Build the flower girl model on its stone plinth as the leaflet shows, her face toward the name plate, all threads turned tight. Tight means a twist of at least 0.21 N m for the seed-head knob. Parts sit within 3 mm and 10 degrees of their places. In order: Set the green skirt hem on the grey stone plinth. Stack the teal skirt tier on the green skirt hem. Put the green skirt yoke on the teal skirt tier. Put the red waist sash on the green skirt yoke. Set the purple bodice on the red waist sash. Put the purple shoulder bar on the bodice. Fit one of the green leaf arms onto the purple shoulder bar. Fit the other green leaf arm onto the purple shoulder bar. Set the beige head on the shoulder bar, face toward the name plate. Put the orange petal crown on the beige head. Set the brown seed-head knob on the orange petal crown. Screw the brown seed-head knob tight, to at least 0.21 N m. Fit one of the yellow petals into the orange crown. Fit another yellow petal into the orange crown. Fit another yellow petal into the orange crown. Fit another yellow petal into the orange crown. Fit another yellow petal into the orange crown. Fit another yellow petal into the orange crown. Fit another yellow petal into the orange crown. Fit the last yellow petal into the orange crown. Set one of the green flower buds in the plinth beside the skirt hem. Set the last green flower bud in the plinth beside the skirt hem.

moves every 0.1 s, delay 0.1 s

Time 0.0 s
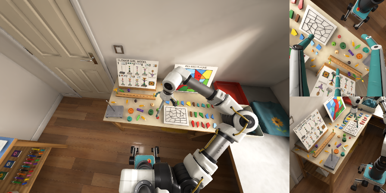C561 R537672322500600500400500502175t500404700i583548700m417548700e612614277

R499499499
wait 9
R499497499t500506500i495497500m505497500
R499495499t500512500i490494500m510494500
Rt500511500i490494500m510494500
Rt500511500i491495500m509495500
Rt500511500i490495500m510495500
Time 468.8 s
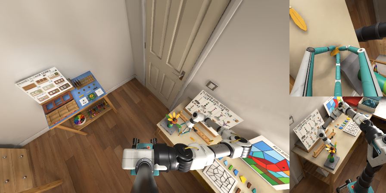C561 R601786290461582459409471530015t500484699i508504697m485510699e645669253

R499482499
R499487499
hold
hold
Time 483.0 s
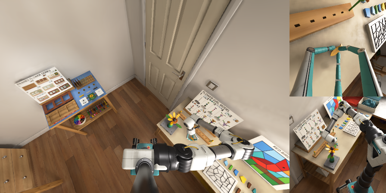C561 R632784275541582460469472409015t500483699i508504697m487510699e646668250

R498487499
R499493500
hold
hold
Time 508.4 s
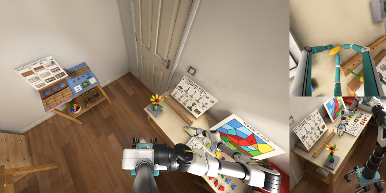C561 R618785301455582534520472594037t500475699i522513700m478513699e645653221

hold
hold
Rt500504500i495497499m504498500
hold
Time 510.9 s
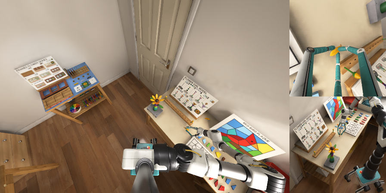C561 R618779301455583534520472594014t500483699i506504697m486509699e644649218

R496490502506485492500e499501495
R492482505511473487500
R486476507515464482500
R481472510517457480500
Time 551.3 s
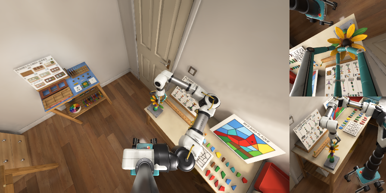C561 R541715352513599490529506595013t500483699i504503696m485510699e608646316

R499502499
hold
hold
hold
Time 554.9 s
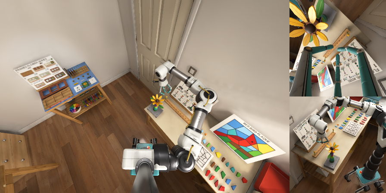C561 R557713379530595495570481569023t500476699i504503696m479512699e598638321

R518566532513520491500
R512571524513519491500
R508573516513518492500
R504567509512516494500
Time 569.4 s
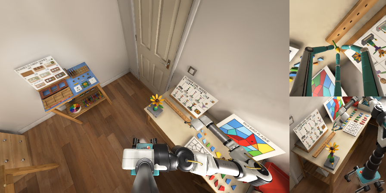C561 R634767317534588532551454573029t500479699i518511699m482511699e645664222

hold
R499499499
hold
Rt500502500i498498500m502499500
Rt500508500i493495500m506496500
Rt500501500i499499500m501499500
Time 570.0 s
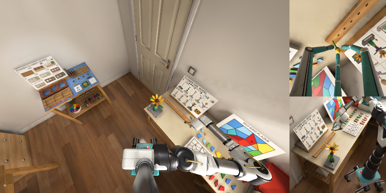C561 R634768318534588533550454573028t500480699i517511699m483510699e646664223

Rt500505499i493496498m507496498
Rt500502500i498499500m501499500
Rt500504501i497498501m503498501
Rt500502499i497498499m503498499
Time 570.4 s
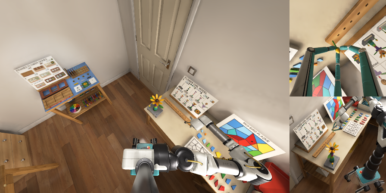C561 R634768318534588533550454573017t500485699i512507699m487508699e646664223

Rt500506497i490494496m510494496
Rt500510495i485491493m515491493
Ri486492494m514492494
Rt500509497
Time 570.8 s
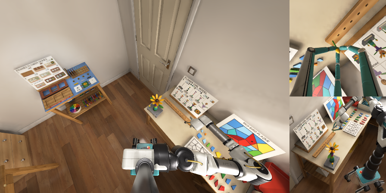C561 R634768318534588533551454573013t500487698i511506699m488507699e646664223

hold
Ri486493494m514493494
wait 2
R499489499
R497480500
R485474500500499500500
R469475501499498501500
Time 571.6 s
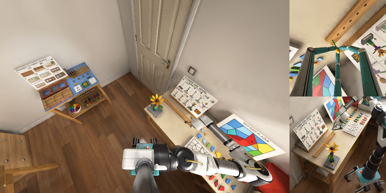C561 R634765318534588533551454573013t500487698i511506699m488507699e645664221

R451478502499496501500
R437482504498496501500
R429485504498496501500
R426487506498497501500
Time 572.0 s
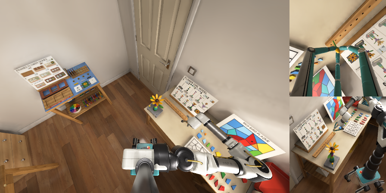C561 R620758319532589533548455575013t500487698i511506698m488507698e646662228

R426489507499497501500
R426490508499497501500e487484594
R426491508499497501500e475482599
R426491510499497500500
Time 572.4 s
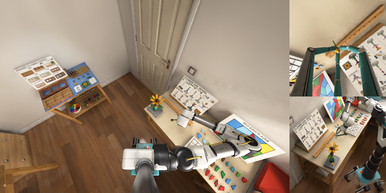C561 R593754321529590533546457578013t500487698i511506698m488507698e645657259

R426492512498497501500t500507498i486494494m515494494
R426493514498496501500
R427495517499496501500
R429497520499496501500
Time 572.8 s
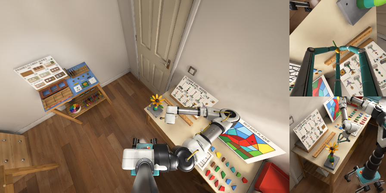C561 R568751325528591532543458580013t500487698i511506698m489507698e629652295

R434500527499496502500
R442501531499496502500
R459503530
R475504524500498501500i485495494m515493494
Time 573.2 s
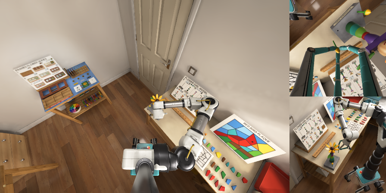C561 R545751334525591532540460583013t500487698i511506698m489507698e609654316

R489507515
R496509506
R499508501
hold
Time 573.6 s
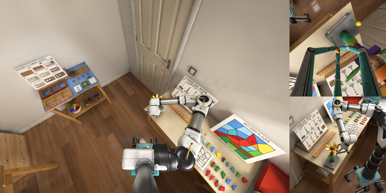C561 R539753341524592532539461583013t500487698i511506698m489507698e604656320

hold
hold
hold
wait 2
R498502498498499504500
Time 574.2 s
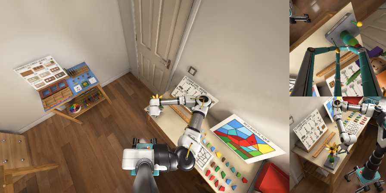C561 R539755341524592533539460583013t500487698i511506698m489507698e604657320

R498505498497500507500
R499506498497500507500
R500505499
R501504500
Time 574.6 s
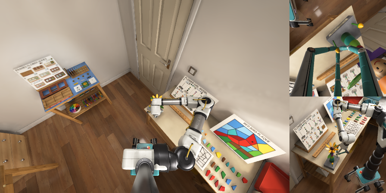C561 R538757341517594530541466585013t500487698i511506698m489507698e608658317

R501504500
R500504500
R499504499
Re500498500
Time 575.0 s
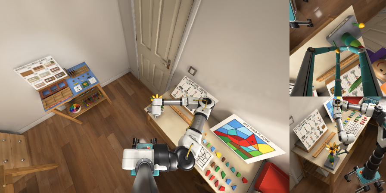C561 R538758341517594530541466585013t500488698i511507698m489507698e609659316

Rt500505499
hold
hold
R500498499
R500493499
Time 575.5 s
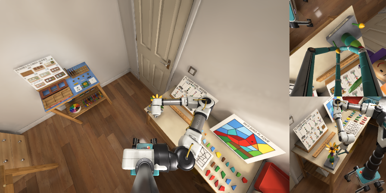C561 R538758341517594530541466585013t500488698i511508698m489508698e608658317

R499491499i484494494m516492493
R499491499
hold
hold
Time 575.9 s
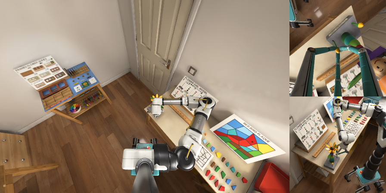C561 R538756341517594530541466585013t500487698i510507698m489507698e609657316

hold
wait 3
R498500499498500501500
R497502499497500502500
R498503499497500502500
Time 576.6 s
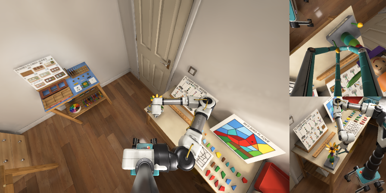C561 R538756341516594529541467585013t500487698i510507698m489507698e609656316

R499504500
R501504500
R501504500
R500504500
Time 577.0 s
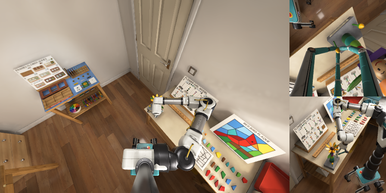C561 R538758341515595526542470586013t500487698i510507698m489507698e610657316

R499504499
hold
Ri485494495m517494494
hold
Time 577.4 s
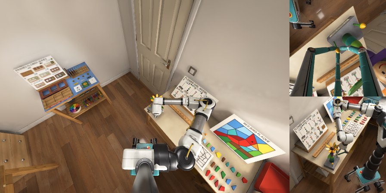C561 R538759341515595526542470586013t500487698i510507698m489507698e610658315

hold
R499501499
R499504499
R499507499
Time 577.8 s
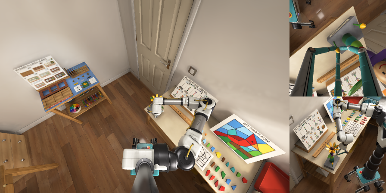C561 R538759341515595526542470586013t500487698i511507698m489507698e610658316

R499508499
R499508499
R500507499
R500505499
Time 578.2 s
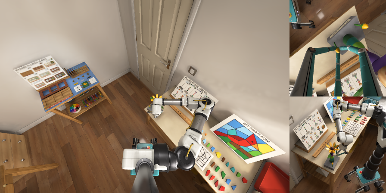C561 R538762341515595526542470586013t500487698i511507698m489507698e609660316

hold
R499501499
hold
hold
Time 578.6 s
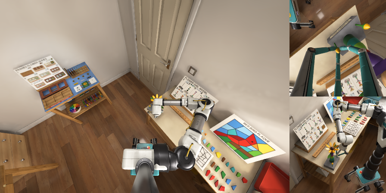C561 R538764341515595527542470586013t500488698i511507698m489508698e609661316

R499499499i484494494m515493494
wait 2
Rm516493494
R499499499
hold
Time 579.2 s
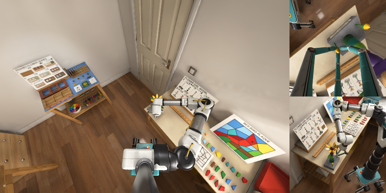C561 R538763341515595526542470586013t500487698i511507698m489507698e609661316

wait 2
Rt500503499i489496496m512495496
R499500499t500501500i497499499m503498499
R500501499t500499500i501500500m499500500
Rt500499500i501501500m499501500
Rt500498500i501501500m499501500
Rt500498500i502501500m499501500
Rt500493500i506503500m495503500
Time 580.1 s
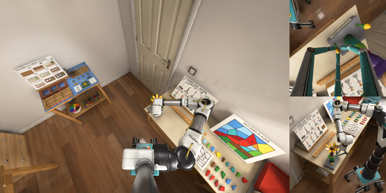C561 R539764341515595526542470586018t500485698i513508699m487509698e609661316

Rt500491501i509505501m492504501
Rt500492501m493503501
hold
Rt500498500m498501500
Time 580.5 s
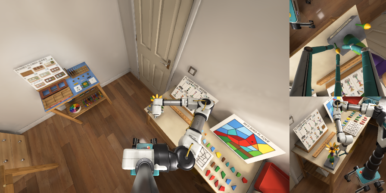C561 R539764341515595526542470586036t500476699i521513699m480512699e609661316

Ri501500500
hold
hold
R498496498
R497487496
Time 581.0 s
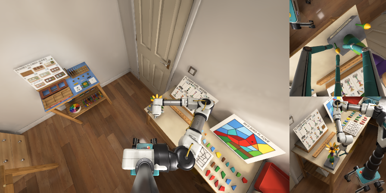C561 R539764341515595526542470586039t500474699i522513700m478513699e609661316

R495476491
R495468483
R495464473
R496462457
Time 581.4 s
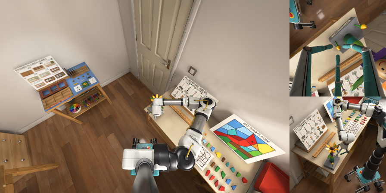C561 R537756337515595527542470586039t500474699i523513700m478513699e610658315

R496463444
R496467443
R496473450e494487505
R497481465
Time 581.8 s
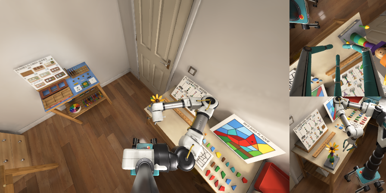C561 R536743320514595527542469586039t500474699i523513700m478513699e610653316

R498488478
R499494488
R499497495
hold
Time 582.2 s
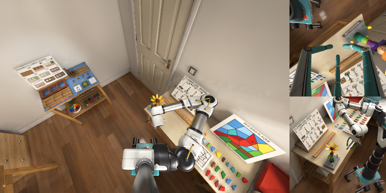C561 R536739312515595527541470586039t500474699i523513700m478513699e608650317

hold
hold
hold
R498499498
hold
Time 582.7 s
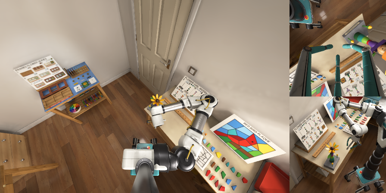C561 R536739312515595527542470586039t500474699i523513700m478513699e607649317

hold
hold
hold
hold
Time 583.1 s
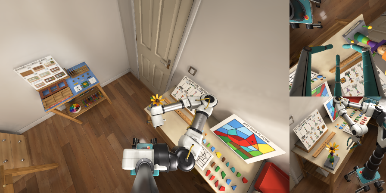C561 R536739312515595526542470586039t500474699i523513700m478513699e607650317

hold
hold
hold
hold
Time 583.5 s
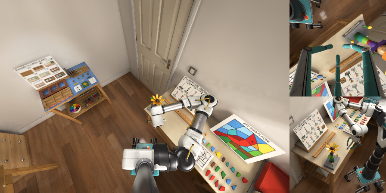C561 R536739312515595526542470586039t500474699i523513700m478513699e607650317

done
